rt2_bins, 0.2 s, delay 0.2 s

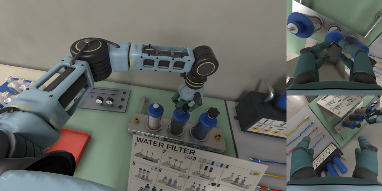R 375 -436 1254, 12 47 -88, 34 81 48, 112, tips 19 -66 131, 19 66 131, -19 66 131, -19 -66 131. L 481 11 1059, 0 0 -100, 60 -80 0, 19, tips 19 17 130, 19 -17 130, -19 -17 131, -19 17 130. Base. Head 25 50. Camera 124 30 1505, 58 27 -76, 42 -91 0

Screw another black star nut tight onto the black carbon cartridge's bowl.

0 128 128 128 128 128 128 0 128 128 128 128 128 128 128 128 128 128 128 128 128 128 128 128 128 128 165 128 130 128 128 127 128 128 127 128 128 129 128 128 128 128 128 128
